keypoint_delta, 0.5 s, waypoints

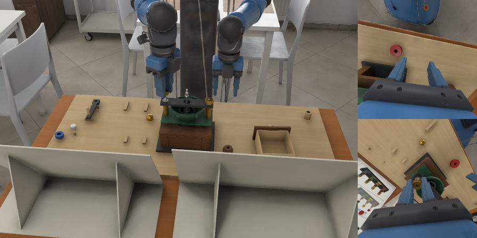R -45 596 875, 0 100 -1, 59 1 81, 23. L 151 687 1003, 0 100 0, 100 0 -9, 55. Base. Camera 787, 0 63 78, 100 0 0

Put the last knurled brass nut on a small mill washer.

R501503500515501520487500482 L499500500499500498499500498 B500500500
